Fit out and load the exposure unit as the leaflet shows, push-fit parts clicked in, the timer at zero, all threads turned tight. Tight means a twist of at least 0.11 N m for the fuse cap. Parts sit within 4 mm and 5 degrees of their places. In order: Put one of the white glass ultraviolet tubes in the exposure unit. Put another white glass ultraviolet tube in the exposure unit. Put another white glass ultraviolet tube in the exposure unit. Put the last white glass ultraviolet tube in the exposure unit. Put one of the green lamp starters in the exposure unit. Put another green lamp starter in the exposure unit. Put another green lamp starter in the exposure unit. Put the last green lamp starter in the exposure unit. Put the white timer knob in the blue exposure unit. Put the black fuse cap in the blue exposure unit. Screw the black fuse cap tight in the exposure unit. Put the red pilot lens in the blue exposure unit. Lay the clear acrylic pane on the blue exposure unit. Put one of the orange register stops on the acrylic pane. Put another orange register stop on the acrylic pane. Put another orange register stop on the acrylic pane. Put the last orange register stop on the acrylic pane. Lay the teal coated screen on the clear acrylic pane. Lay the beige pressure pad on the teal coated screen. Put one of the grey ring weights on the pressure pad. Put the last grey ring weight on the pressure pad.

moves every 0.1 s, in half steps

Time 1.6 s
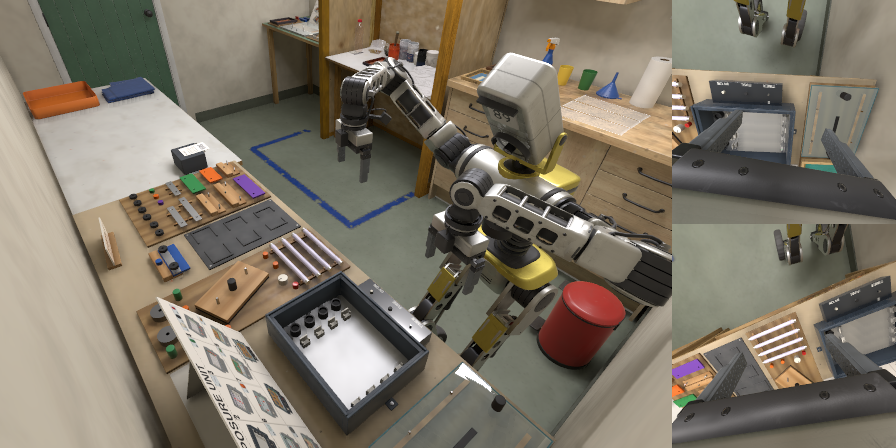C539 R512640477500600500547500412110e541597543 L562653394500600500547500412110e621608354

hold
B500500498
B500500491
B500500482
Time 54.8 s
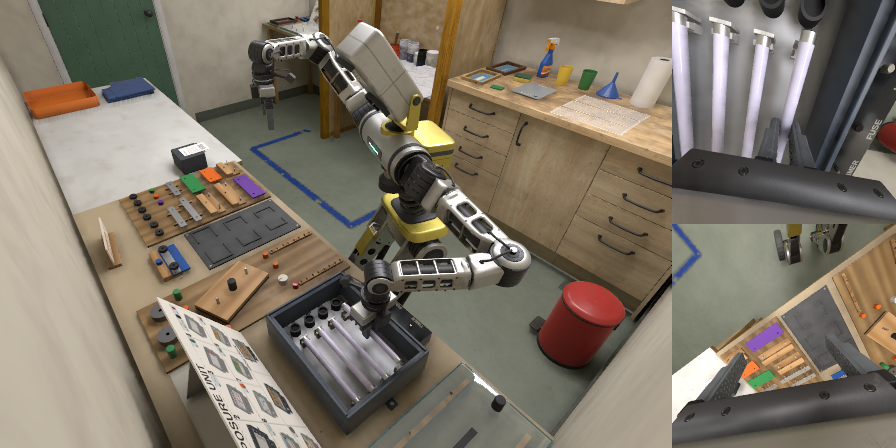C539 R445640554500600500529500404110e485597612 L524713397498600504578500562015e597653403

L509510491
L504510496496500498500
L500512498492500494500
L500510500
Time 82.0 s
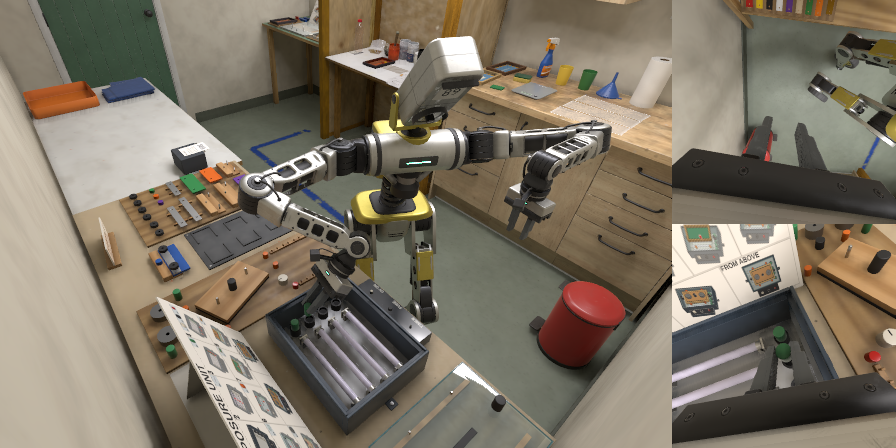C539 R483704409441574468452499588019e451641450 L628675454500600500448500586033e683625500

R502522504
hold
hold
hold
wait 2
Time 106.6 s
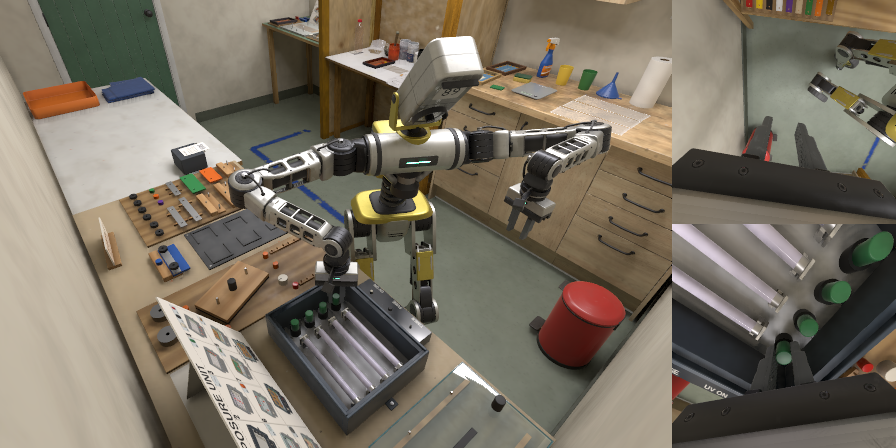C539 R502713424500600500400500503019e442645462 L628675454500600500448500586033e683625500

R500518500
R500522500
R498522500
hold
hold
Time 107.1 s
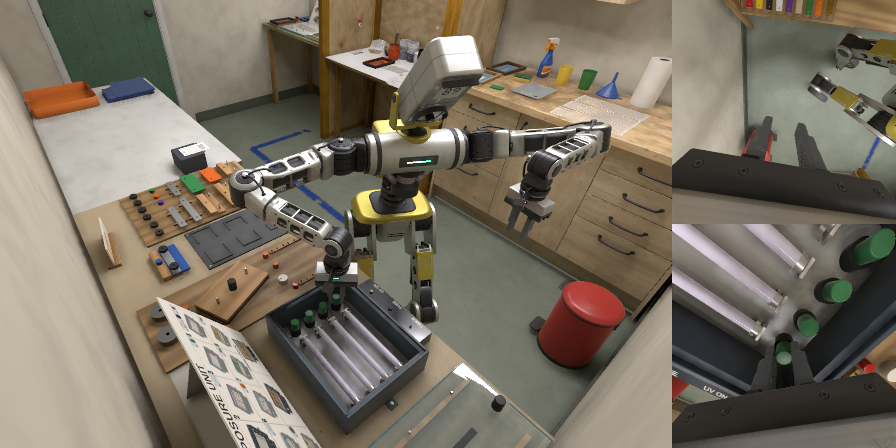C539 R502713424500600499400500503019e442645462 L628675454500600500448500586033e683625500

R500508500
R500496500
R500494500
hold
hold
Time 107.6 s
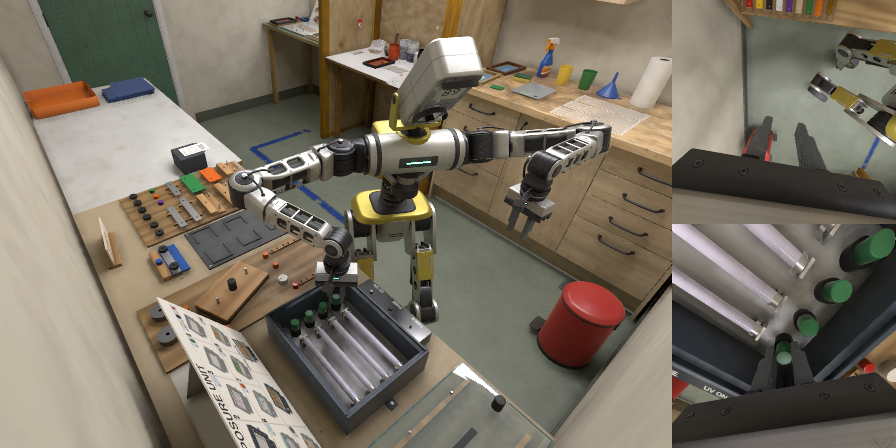C539 R502713424500600500400500503019e442645462 L628675454500600500448500585033e683625500

hold
hold
R500494500500500500511
hold
hold
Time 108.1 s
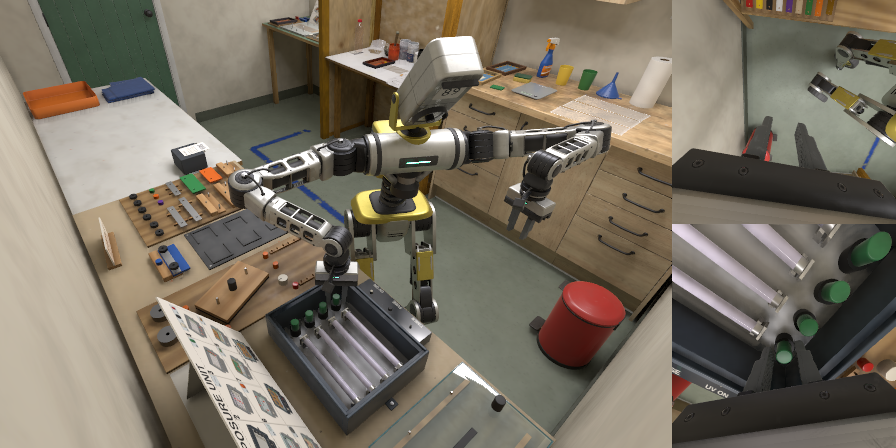C539 R502713424500600499400500503030e442645462 L628675454500600500448500586033e683625500

R500500502502500500500
R500494500
R500480500
R498464502
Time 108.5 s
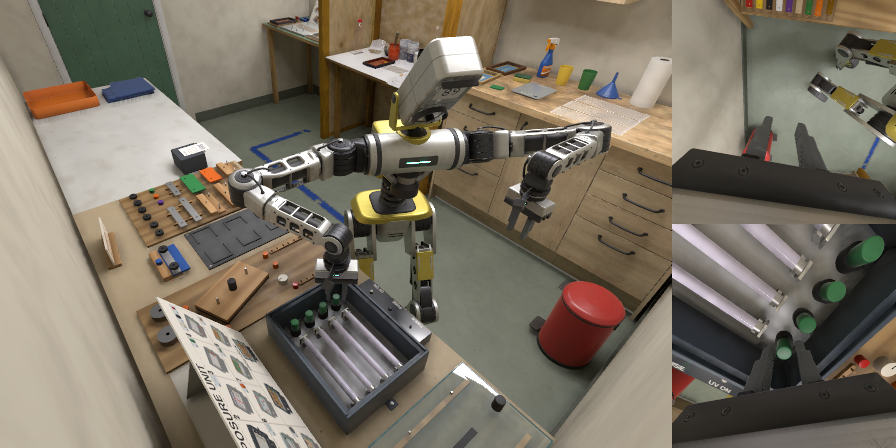C539 R502709424500600500400500503030e442644462 L628675454500600500448500586033e683625500

R494450504500498500500
R479446511500496500514
R463448520500496500500
R442458530500494500500
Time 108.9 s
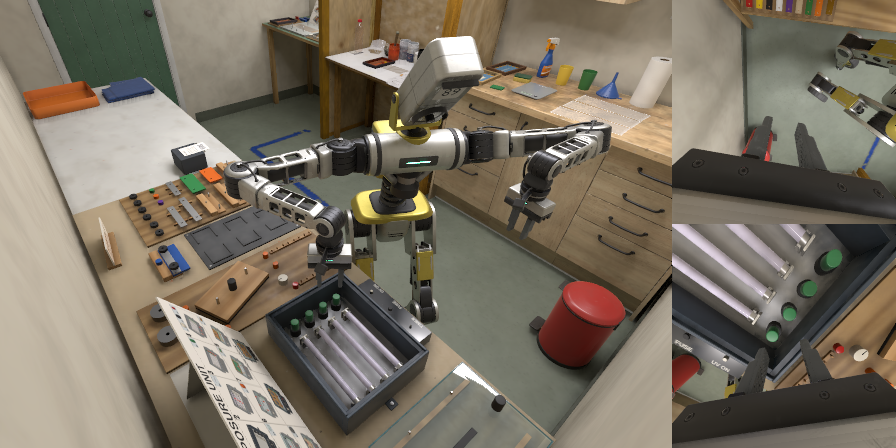C539 R496698428500600499400500500044e438642468 L628675454500600500448500586033e683625500

R427472540502490500500
R419484547502490500500
R417496549500490500500
R417506549500488500500e483516607
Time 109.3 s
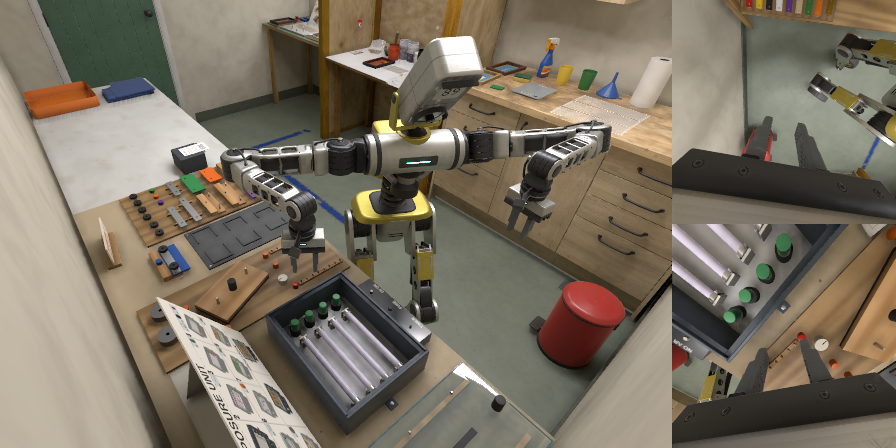C539 R481695436501600500400500494044e431643489 L628675454500600500448500585033e683625500

R417516549502488502500e491520606
R425526545502490502500e498516594
R440538536500494500500e505510574
R460544526500496500500
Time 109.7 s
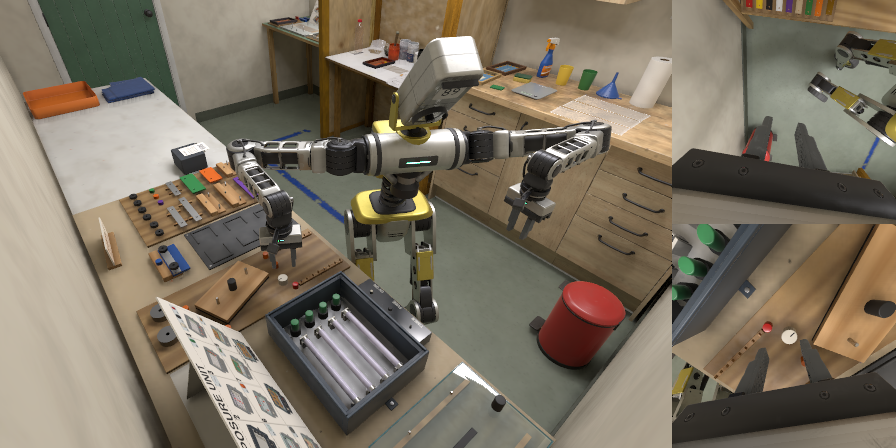C539 R465701446500600500401500486044e431647510 L628675454500600500448500586033e683625500

R481538511
R494526504
hold
hold
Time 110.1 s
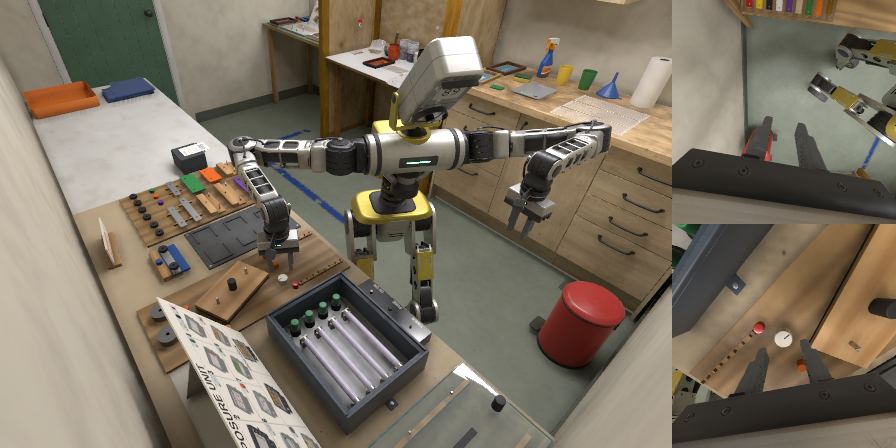C539 R462707448500600500401500485044e431647513 L628675454500600500448500586033e683625500

hold
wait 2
R502510500
R502524500
R500536500
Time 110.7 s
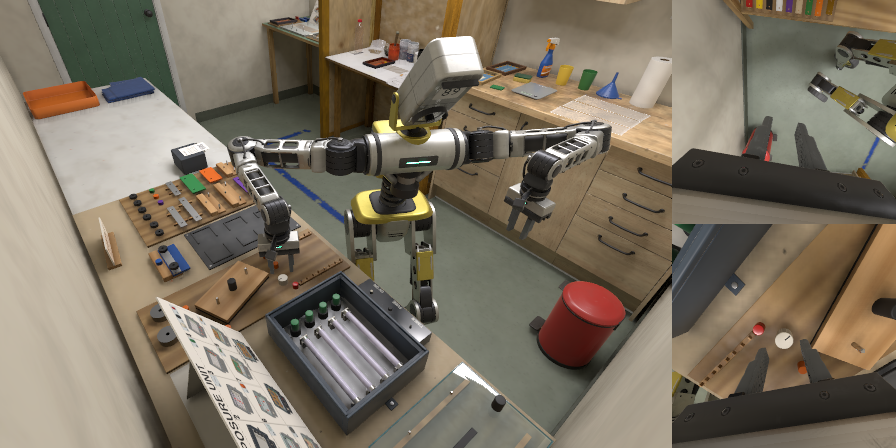C539 R462709448500600500401500486044e431646512 L628675454500600500448500585033e683625500

R500544500
R500544500
R500536500500500500490
R500522500
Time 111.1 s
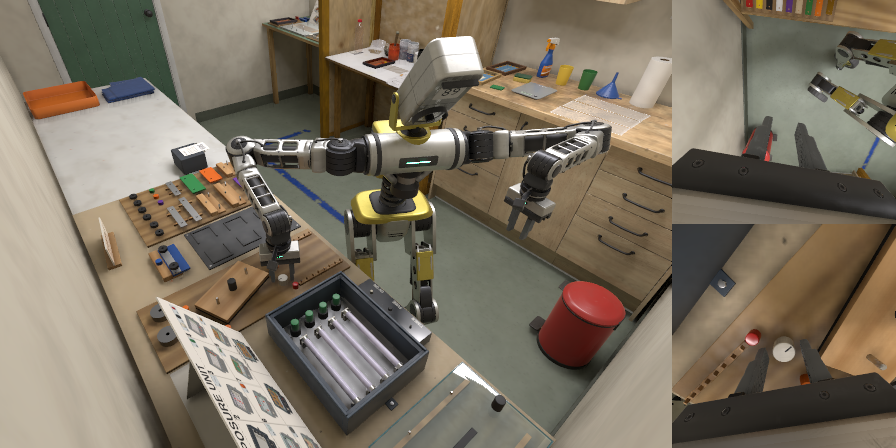C539 R462718448500600500401500485043e431645510 L628675454500600500448500586033e683625500

R500510500
hold
hold
R500500500500500500496
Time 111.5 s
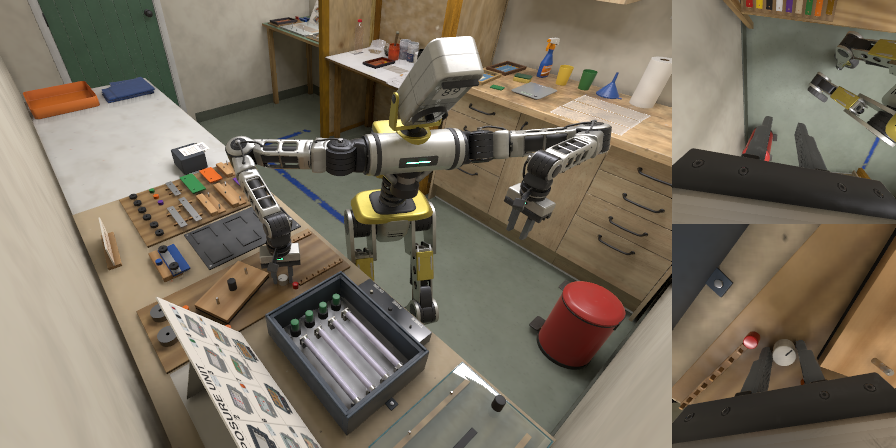C539 R462719448500600500401500485034e430645510 L628675454500600500448500585033e683625500

hold
R500500500500500500470
hold
hold
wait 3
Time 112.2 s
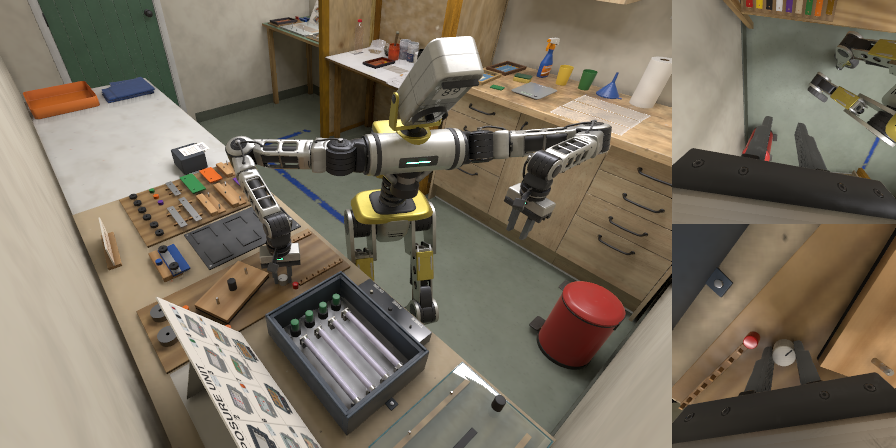C539 R462719448500600500401500485028e430645510 L628675454500600500448500586033e683625500

R500482500e502510508
R502464498
R512452493
R527446488
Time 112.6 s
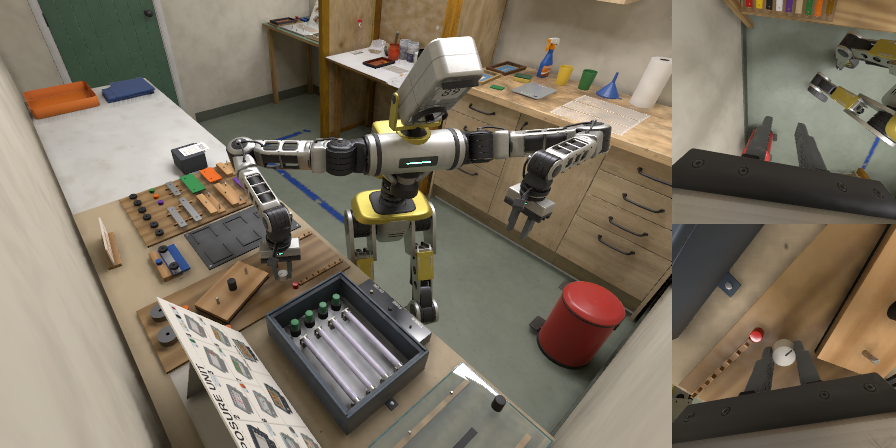C539 R463714447500600500401500486028e431647510 L628675454500600500448500585033e683625500

R543450479
R560458470
R575462461
R585462455
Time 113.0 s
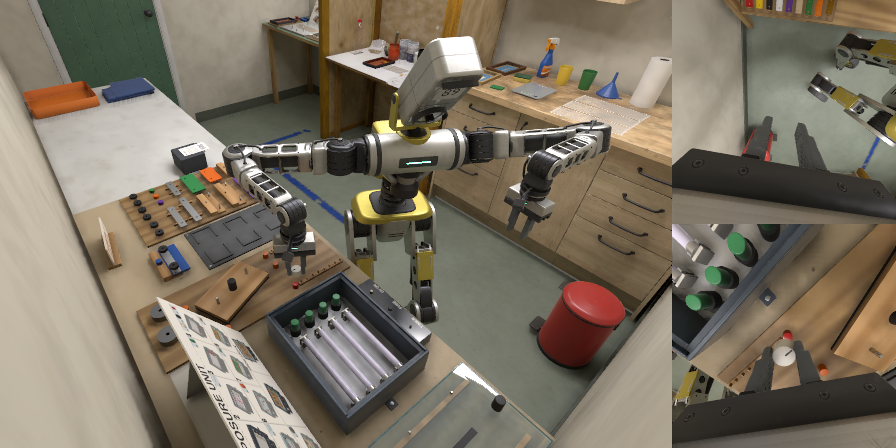C539 R476703441500600500401500485028e430645496 L628675454500600500448500585033e683625500

R591464452
R593468452
R593474452
R593478452e551474395
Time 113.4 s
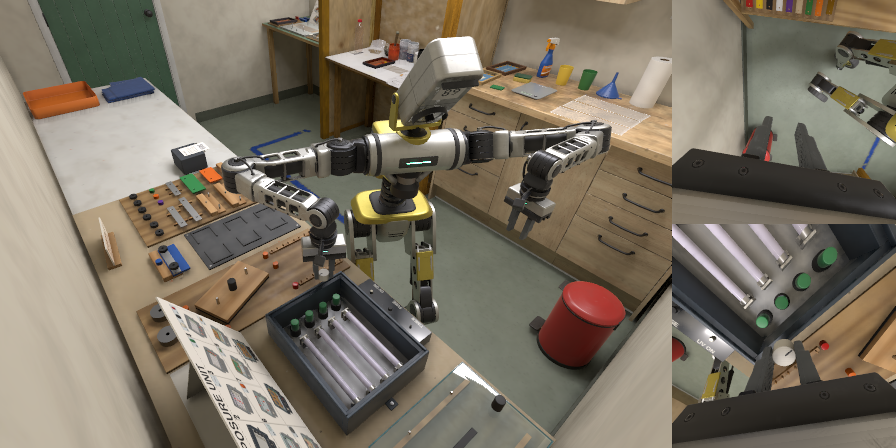C539 R496695430500600500401500485028e437641471 L628675454500600500448500586033e683625500

R595482452e558470401
R595486450
R595492450
R595498450
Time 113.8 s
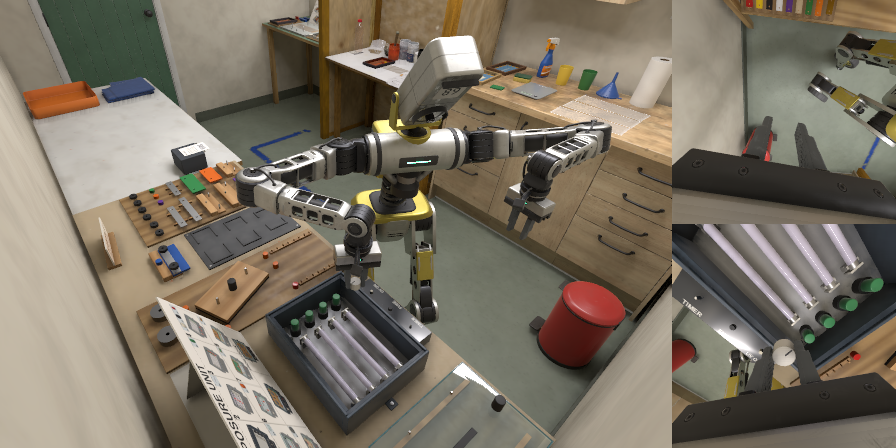C539 R517692419500600501401500486028e452636450 L628675454500600500448500586033e683625500

R595504450
R595510450498502500500
R595516450
R591522452e589500457
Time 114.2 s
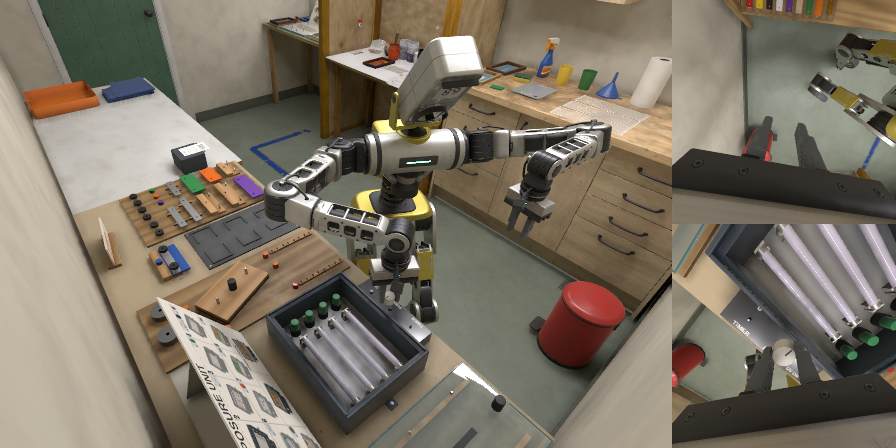C539 R539694408499600500401499487028e472636435 L628675454500600500448500586033e683625500

R575536461e576510469
R554546469
R527548484
R508540495
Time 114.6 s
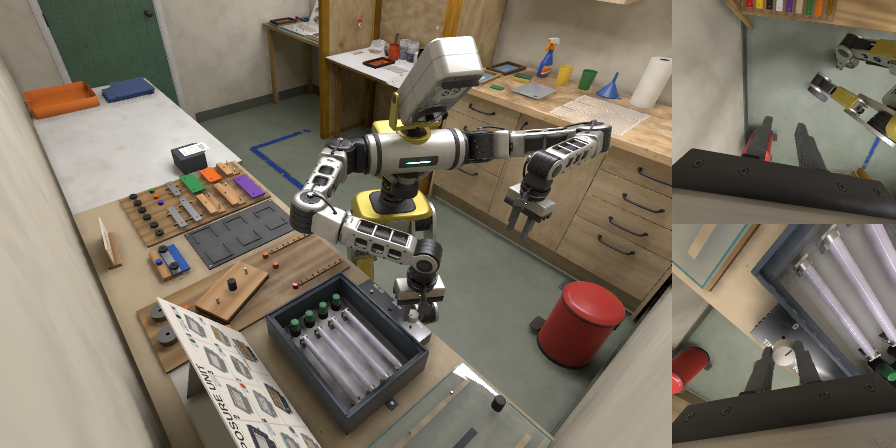C539 R551703402499600500401499486028e486640430 L628675454500600500448500586033e683625500

R500522498
R498508498
hold
hold
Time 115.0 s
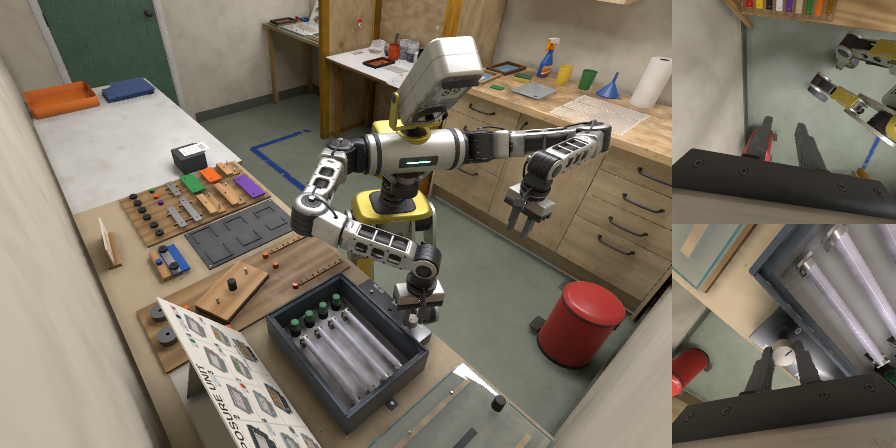C539 R551706401500600500401500486028e486641430 L628675454500600500448500586033e683625500

hold
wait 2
R498506502
R498512502
R500514500
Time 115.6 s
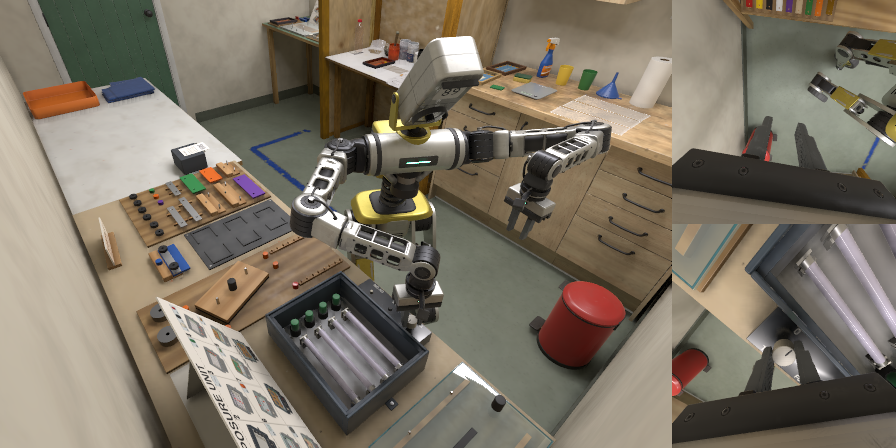C539 R551708402500600500401500487028e485642430 L628675454500600500448500585033e683625500

R502512500
R500512500
R500510500
R500506500
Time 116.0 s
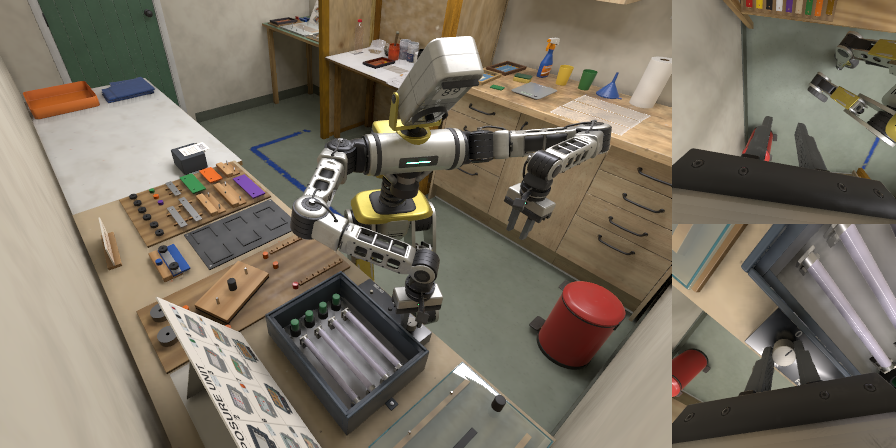C539 R551710402500600500401500486028e486643430 L628675454500600500448500585033e683625500

hold
hold
R500510500
R498518500
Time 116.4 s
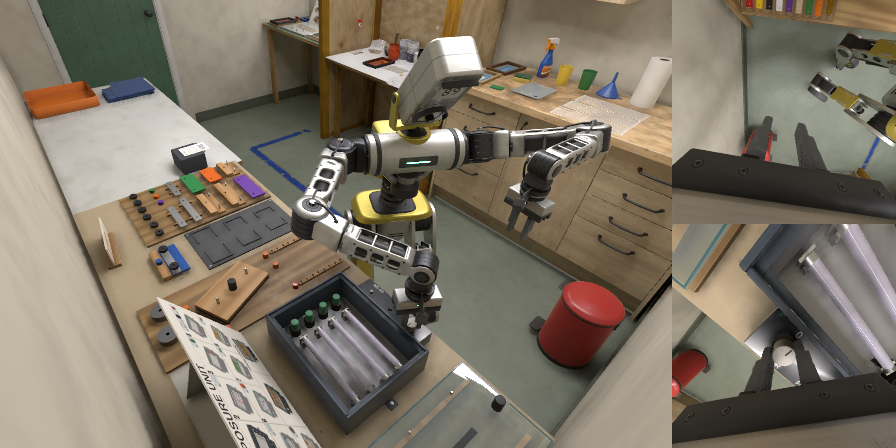C539 R551711402500600500401500486028e486644430 L628675454500600500448500586033e683625500

R500520500
R498524500
hold
hold
hold
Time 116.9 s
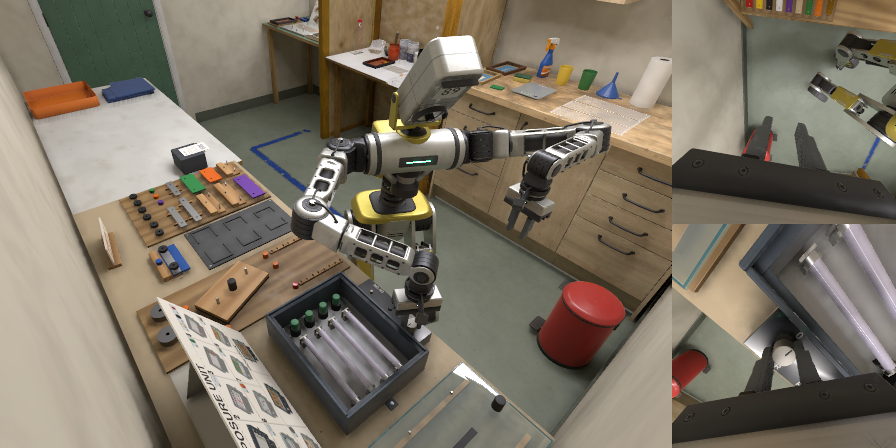C539 R551712402500600499401500486028e486644430 L628675454500600500448500586033e683625500

R498510502
R498498502
R498494502
hold
hold
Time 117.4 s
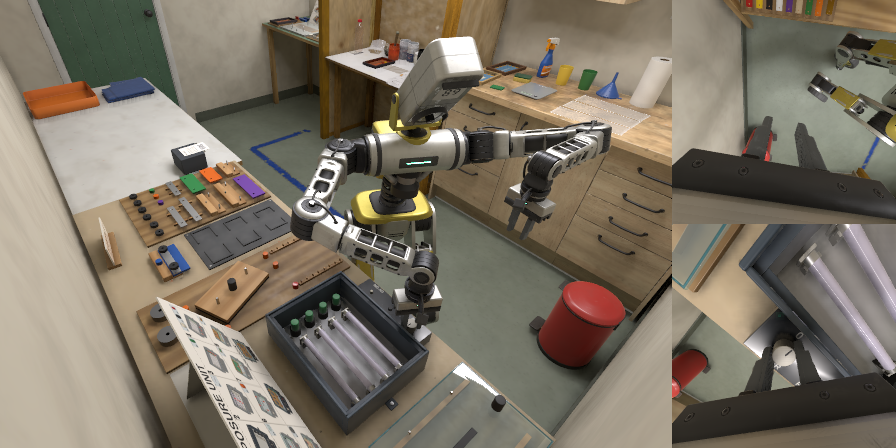C539 R551712402500600500401500486028e486644430 L628675454500600500448500585033e683625500

hold
hold
R500494502502500500511
hold
R500496500
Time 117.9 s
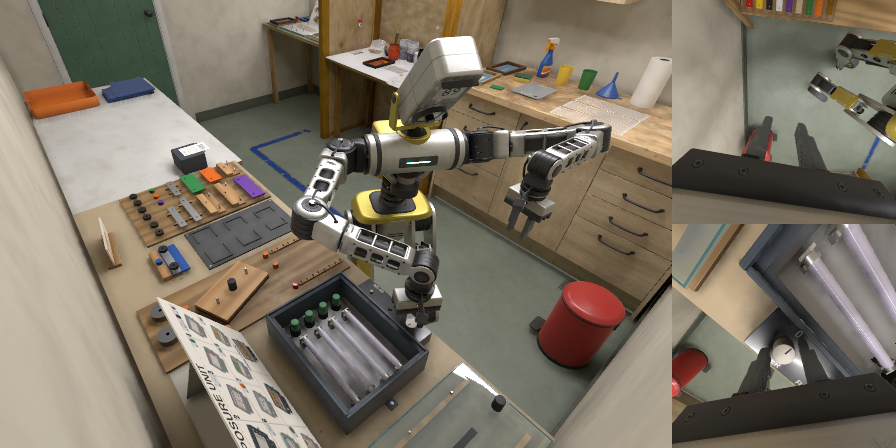C539 R551711402500600500401500486039e486644430 L628675454500600500448500586033e683625500

hold
R498492500
R498476502
R494458504500498500500
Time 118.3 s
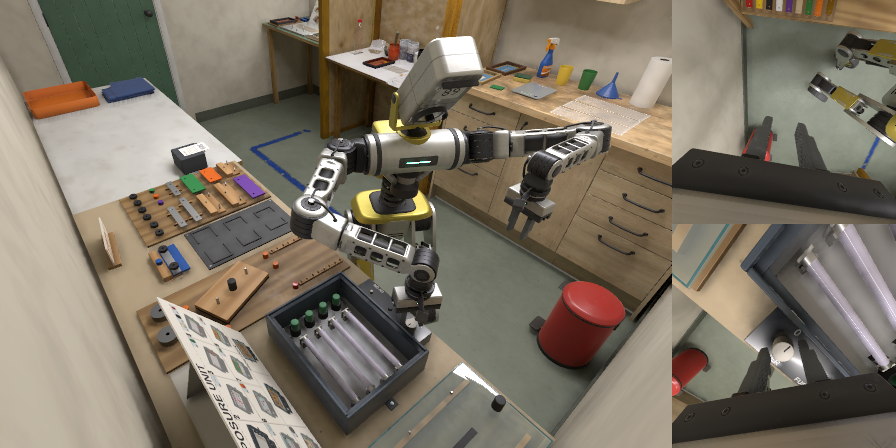C539 R551709402500600500401500486039e485643430 L628675454500600500448500586033e683625500

R484446507500494500500
R465448510500488500500
R447458513500482500500
R429470518500474500500
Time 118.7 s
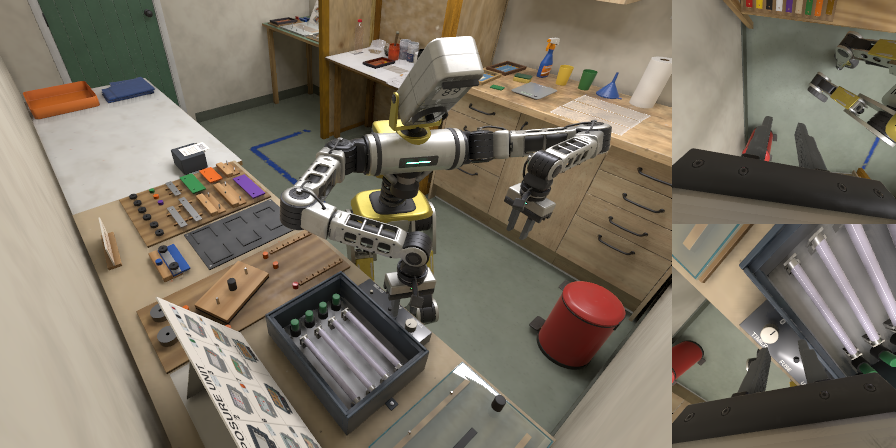C539 R545699404500600500402500480039e477638433 L628675454500600500448500586033e683625500

R411476521500468500500
R398478522500464500500
R396482524500462500500e414494559
R394486524502462500500e422496563
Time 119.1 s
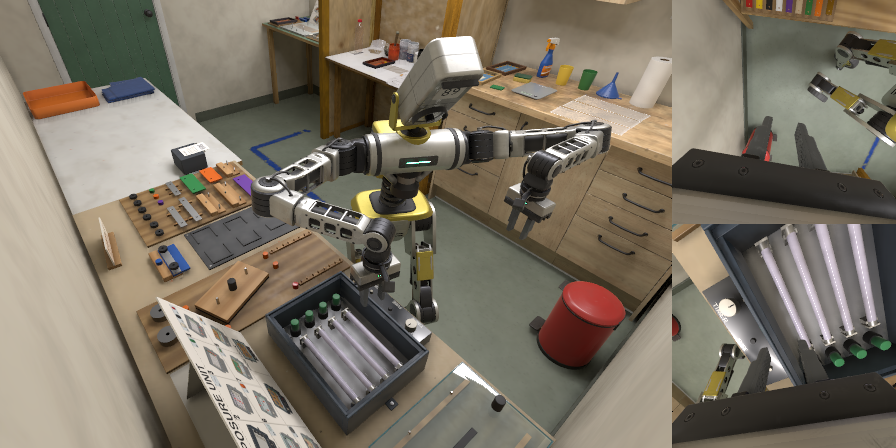C539 R522693409500600499412500453039e459636444 L628675454500600500448500585033e683625500

R394488522502464500500
R395490518502464500500
R395492514500462502500
R395494510500462502500
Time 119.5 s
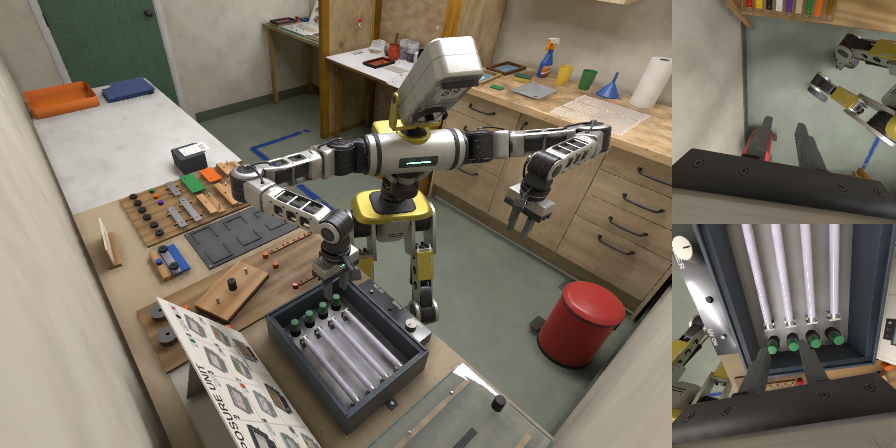C539 R499690413500600500428500430039e444638460 L628675454500600500448500585033e683625500

R395496508500462502500
R394498503500462500500
R394500501500462500500
R394502499500462500500
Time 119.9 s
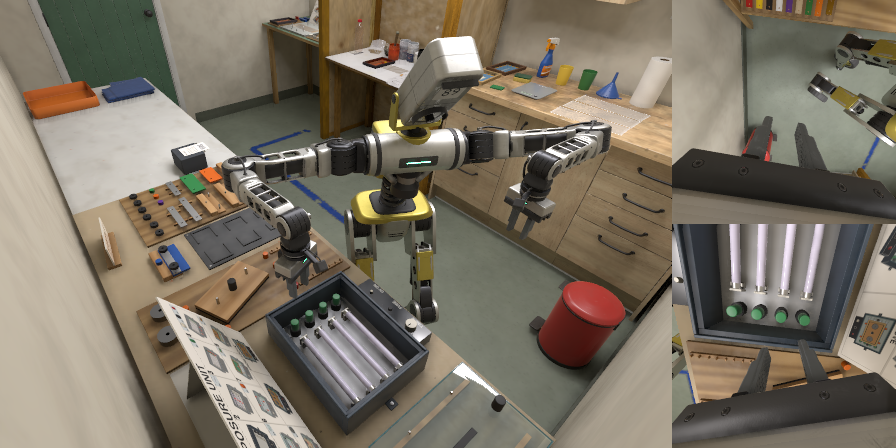C539 R476690414501600500451500413039e436641474 L628675454500600500448500585033e683625500

R394504495502462502500
R394504493500462502500
R394504491500462502500
R394506489500462500500
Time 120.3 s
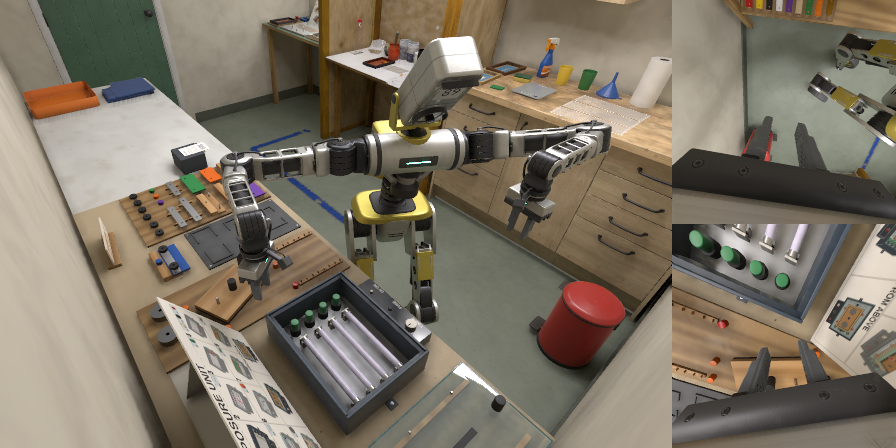C539 R452691413500600500478500403039e433643482 L628675454500600500448500585033e683625500

R393510487500462500500
R393512485500462502500
R393512485500462502500
R397514484500462502500
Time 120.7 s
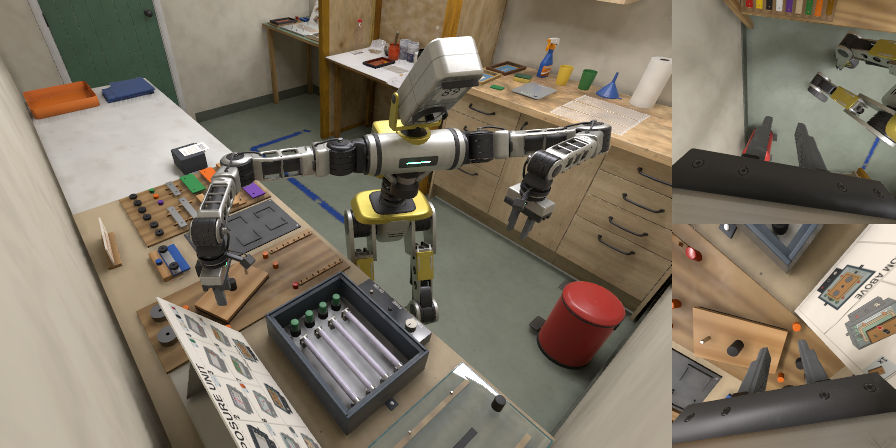C539 R428693410501600501506501400039e433643482 L628675454500600500448500586033e683625500

R403518484498464502500
R413530485498470502500
R429544484500476502500e517496457 Le500500500
R453550483500484500500
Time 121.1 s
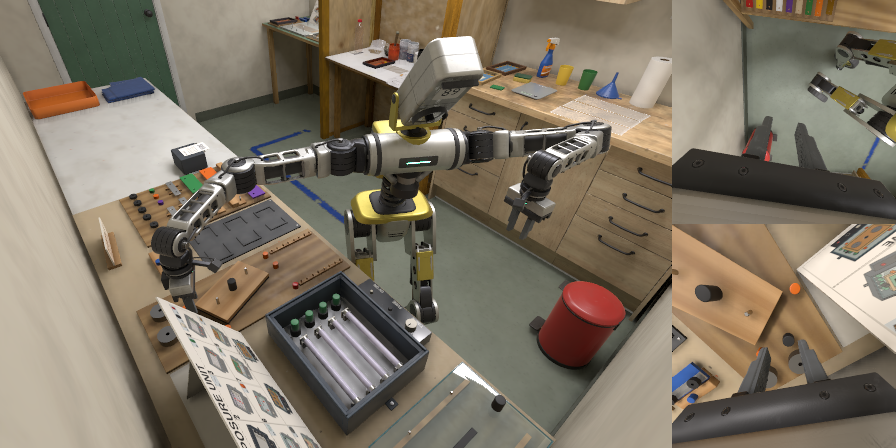C539 R409700407501600501528501404039e436643474 L628675454500600500448500586033e683625500

R477544487
R492534494500498502500
R498514496
hold
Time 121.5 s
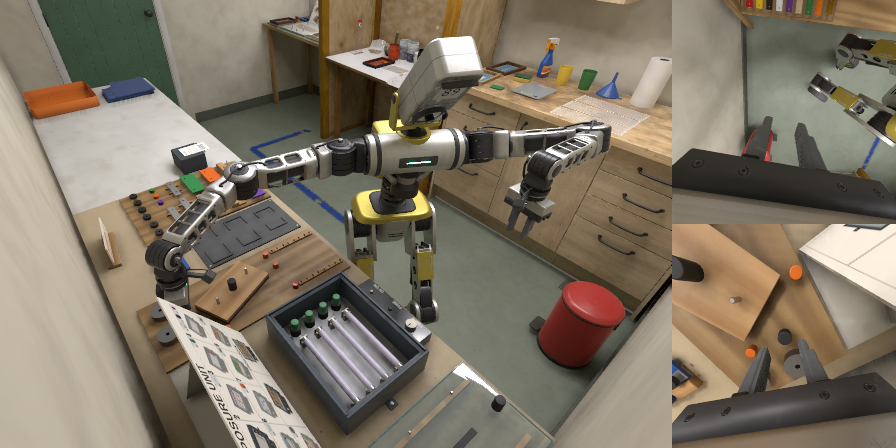C539 R406707406500600501532500405039e438644470 L628675454500600500448500585033e683625500

hold
hold
hold
R502512500
R502524498
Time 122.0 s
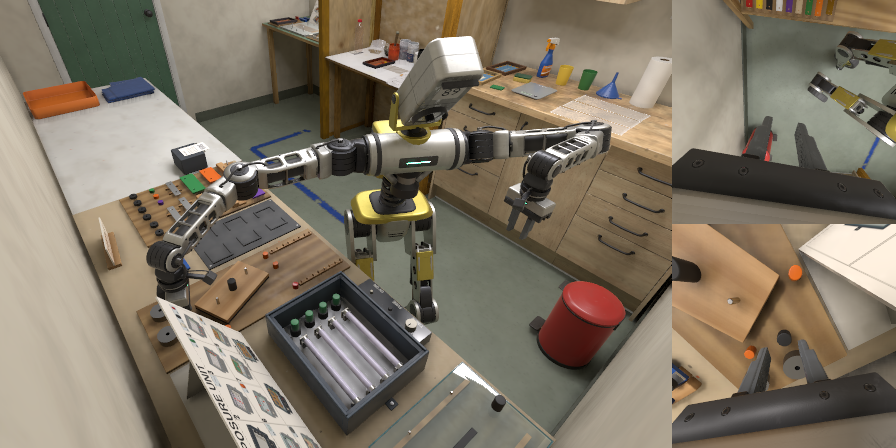C539 R406708405500600500531500405039e437644470 L628675454500600500448500585033e683625500

R502536498
R500544498
R500544500
R500536500500500500490
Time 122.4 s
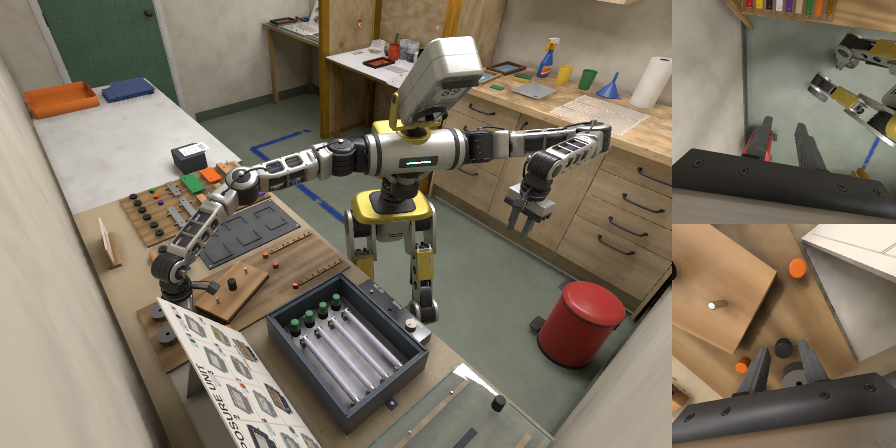C539 R406716405500600500531500405039e439646468 L628675454500600500448500586033e683625500

R500522500
hold
R500502500
R500500500498500500496
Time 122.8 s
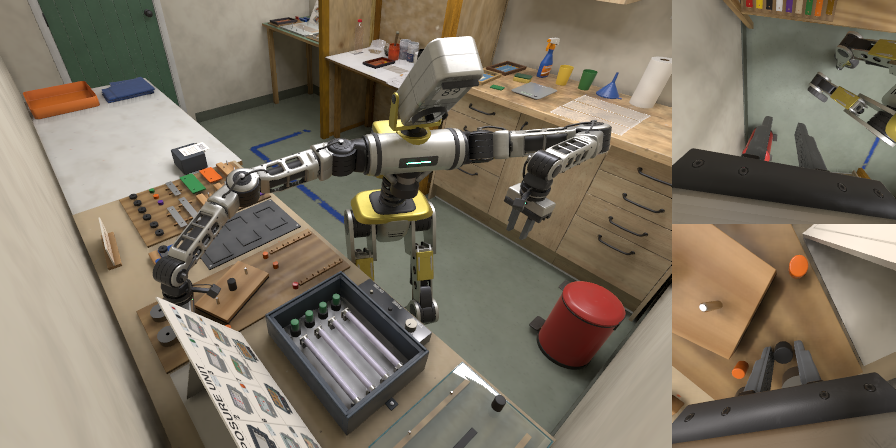C539 R406719405500600500531500405025e439647467 L628675454500600500448500586033e683625500

hold
R500500500500500500500
hold
R500500500500500500475
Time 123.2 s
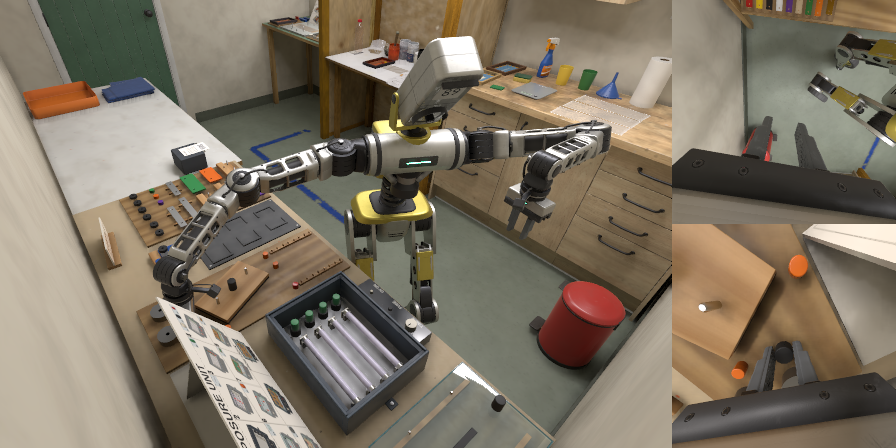C539 R406719405500600500531500405023e439647467 L628675454500600500448500585033e683625500

hold
hold
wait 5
R500484502
R502466504
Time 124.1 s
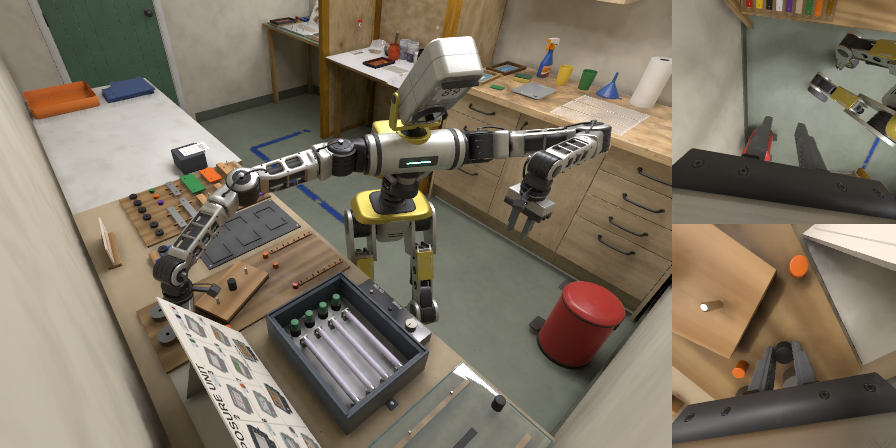C539 R406718405500600500531500405023e438647468 L628675454500600500448500585033e683625500

R502448506
R503436508
R515436511502494500500
R529442514502488500500
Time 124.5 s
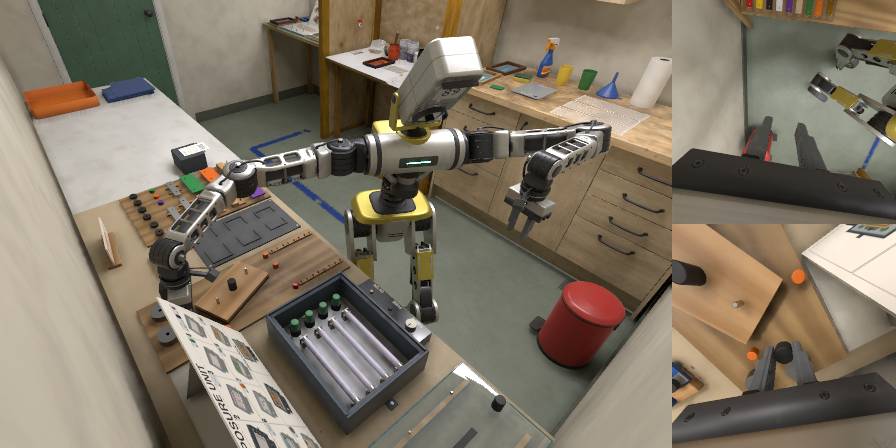C539 R407707407500600499532499405023e436644473 L628675454500600500448500585033e683625500

R547454515500482500500
R563464516500476500500
R579476519502472498500
R589484522502466498500
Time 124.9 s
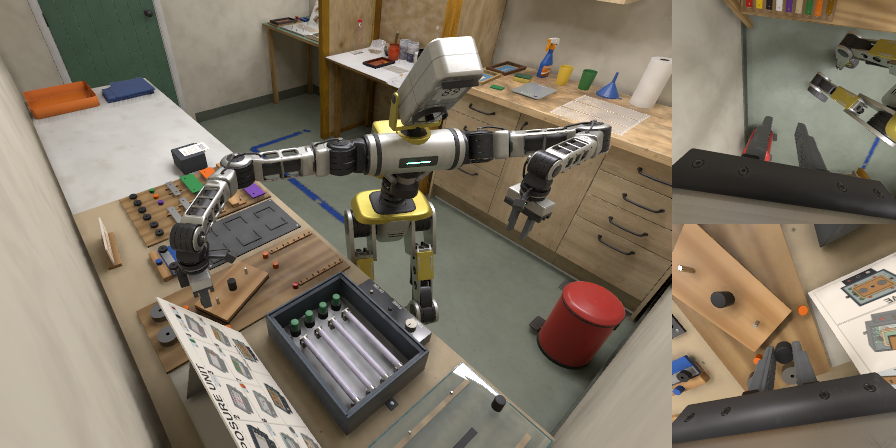C539 R421697411499600500549500413023e433643482 L628675454500600500448500585033e683625500

R593490520500464498500
R595494520500464498500
R595498518500464498500
R595500516500462498500
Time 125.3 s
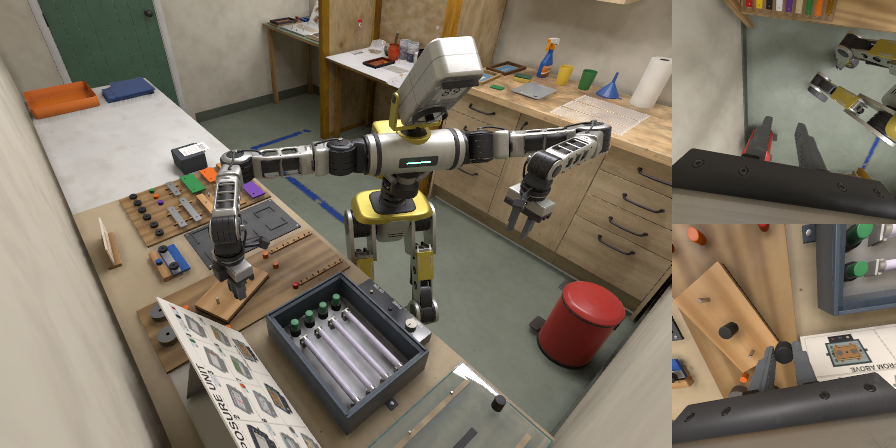C539 R439695415499600500568500427023e432643487 L628675454500600500448500585033e683625500

R595500514502462498500
R595498512502464500500
R596498508500464500500
R596500506500464498500
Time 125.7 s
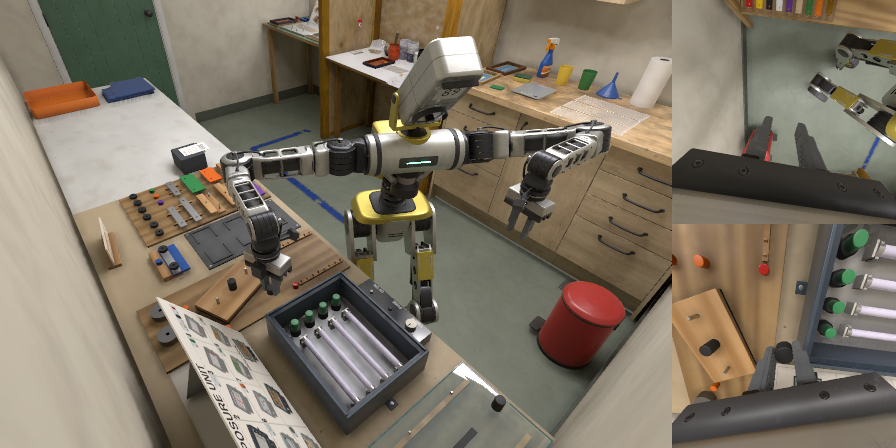C539 R460695417499600500586501449023e433643483 L628675454500600500448500586033e683625500

R596500506500464498500
R596498504500464498500e517488453 Le500500500
R596498502500464500500
R596498500500464500500
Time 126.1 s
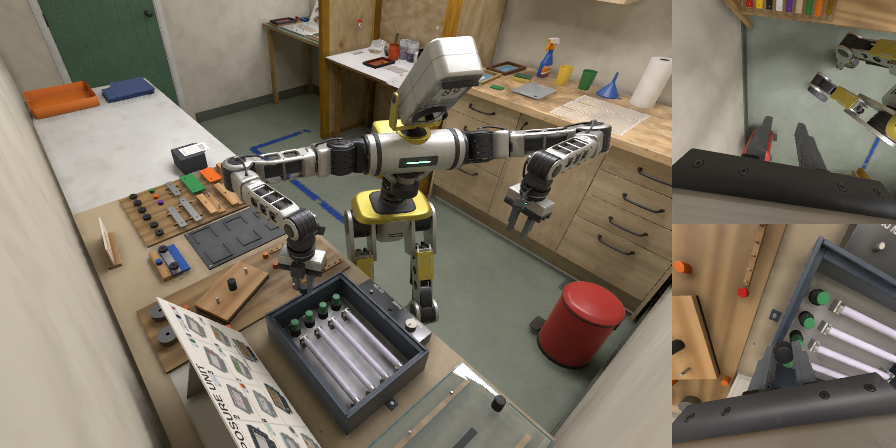C539 R484694418500600499598500478023e436641473 L628675454500600500448500586033e683625500

R596500500502464500500
R596498498500464498500
R596498496500462498500e548486431
R596500496500462500500e556484429
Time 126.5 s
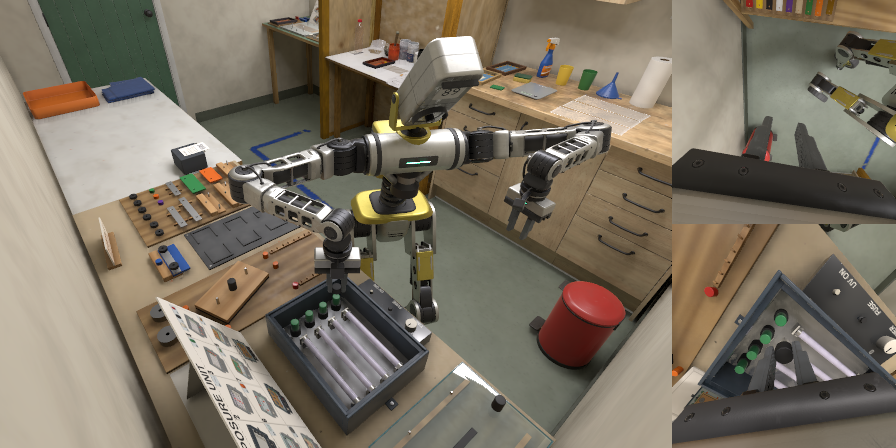C539 R505694418500600500600500506023e445639458 L628675454500600500448500586033e683625500

R597502494500464500500
R596504496500466498500
R594508496500466498500
R590514496500466500500
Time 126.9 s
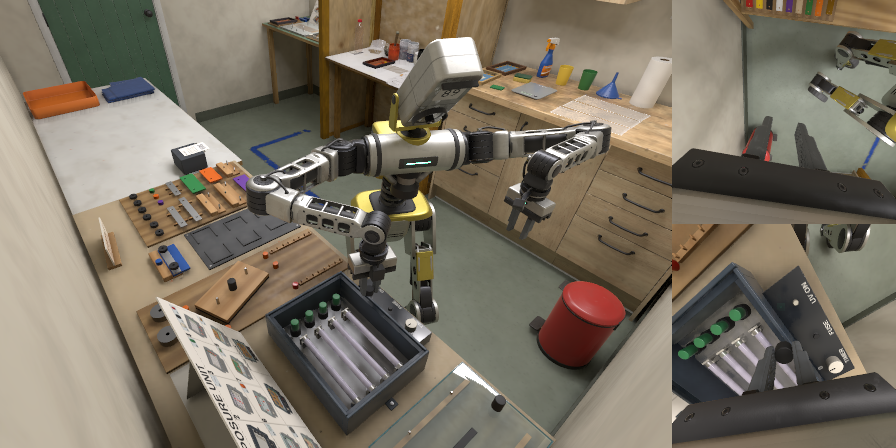C539 R526695417500600500594500533023e459638443 L628675454500600500448500585033e683626500

R576530495500472500500
R558546498498480498500
R532548500498490498500
R512540501
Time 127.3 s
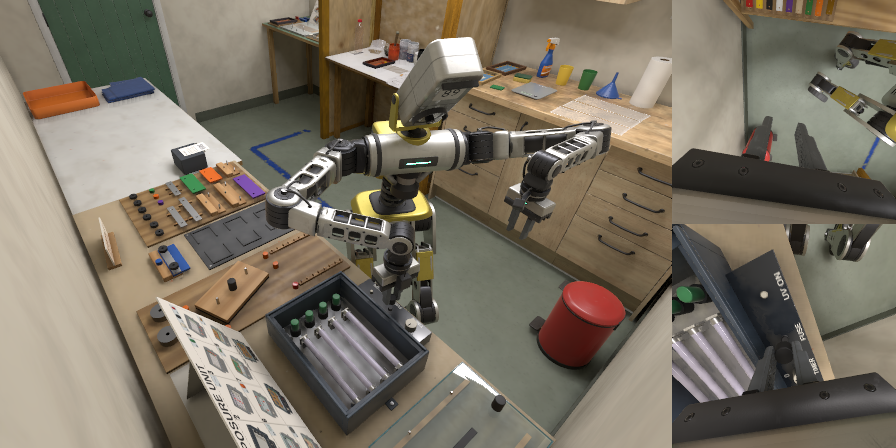C539 R539702416500600500588500547023e470641436 L628675454500600500448500586033e683626500

R502522500
hold
R498500500
hold
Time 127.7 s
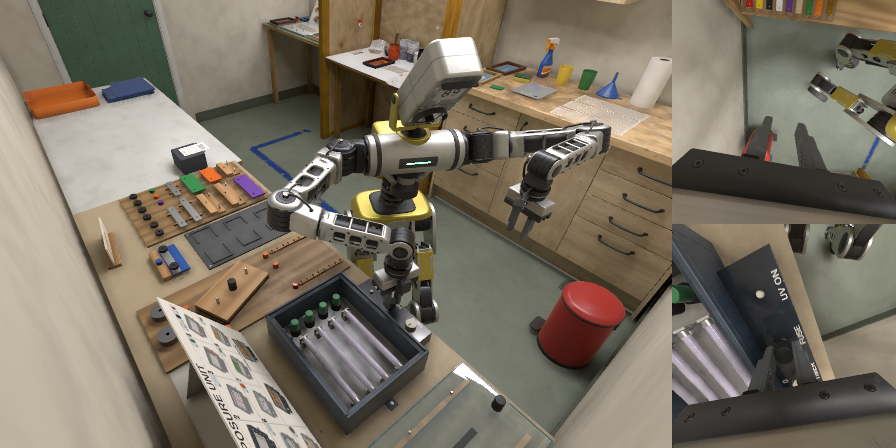C539 R540706416500600500588500547023e471643436 L628675454500600500448500586033e683626500

hold
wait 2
R500508500
R500516500e504500498
R500516502
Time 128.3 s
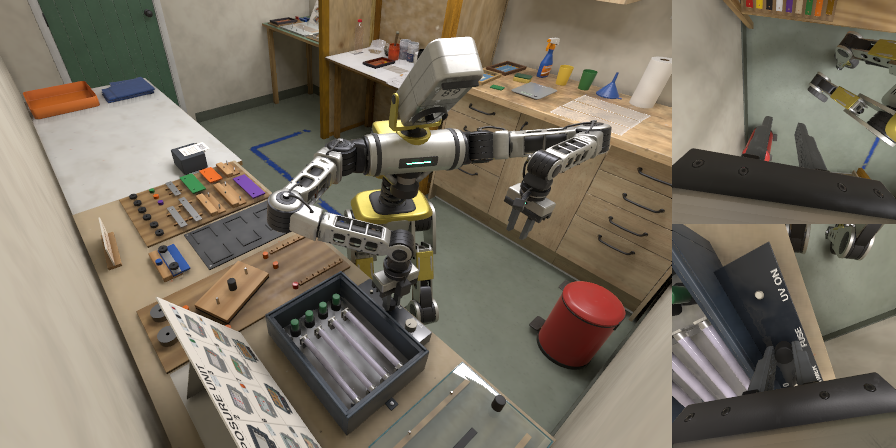C539 R540708417500600500588500547023e471643436 L628675454500600500448500586033e683625500

R500510500
R500510500
R500510500
R500508500
